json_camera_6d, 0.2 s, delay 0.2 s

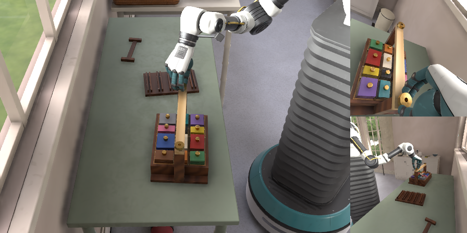R 25 -110 1315, 0 71 70, -47 62 -63, 21, tips 16 28 125, 24 63 125, 6 64 125, -10 43 56, -22 42 51. Base. Camera 1030, 0 -71 -70
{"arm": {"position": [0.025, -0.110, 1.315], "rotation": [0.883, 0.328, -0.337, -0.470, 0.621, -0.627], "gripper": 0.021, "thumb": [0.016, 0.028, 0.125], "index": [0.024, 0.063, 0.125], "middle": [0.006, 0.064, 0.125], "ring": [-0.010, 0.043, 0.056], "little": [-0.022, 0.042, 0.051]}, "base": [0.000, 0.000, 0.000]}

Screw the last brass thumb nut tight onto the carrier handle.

{"arm": {"position": [0.025, -0.109, 1.315], "rotation": [0.223, 0.681, -0.697, -0.975, 0.156, -0.159], "gripper": 0.006, "thumb": [0.015, 0.039, 0.122], "index": [0.023, 0.058, 0.124], "middle": [0.006, 0.059, 0.123], "ring": [-0.011, 0.042, 0.057], "little": [-0.022, 0.042, 0.051]}, "base": [0.000, 0.000, -0.001]}
